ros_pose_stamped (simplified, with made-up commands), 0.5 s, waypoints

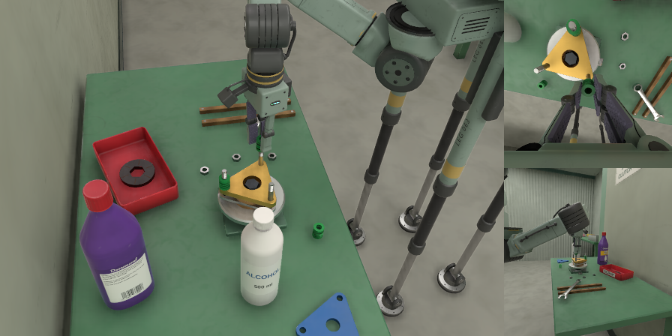R 602 117 158, 0 0 -100, 13 -99 0, 20. Base. Camera 847 765 816, -22 -64 -73, -95 31 2
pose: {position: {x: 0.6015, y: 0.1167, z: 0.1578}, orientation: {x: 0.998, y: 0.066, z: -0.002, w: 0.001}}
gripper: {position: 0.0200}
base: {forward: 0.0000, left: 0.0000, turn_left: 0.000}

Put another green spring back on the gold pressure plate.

pose: {position: {x: 0.6015, y: 0.1167, z: 0.1178}, orientation: {x: 0.998, y: 0.066, z: -0.002, w: 0.000}}
gripper: {position: 0.0162}
base: {forward: -0.0001, left: 0.0000, turn_left: 0.000}
